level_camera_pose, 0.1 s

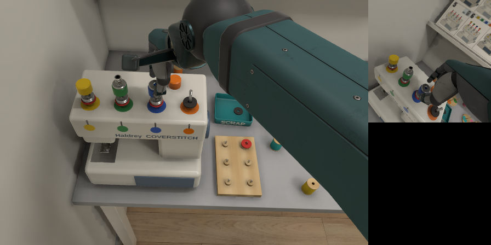R -37 383 358, -20 98 -2, -20 -2 98, 22, tips 15 21 124, 15 72 126, 6 44 72. Base. Camera 687, 3 82 57, 100 -4 0
R491596339480598498480498598022t500500500i500500500m500500500 B500500500

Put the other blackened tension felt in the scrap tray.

Rm500500503
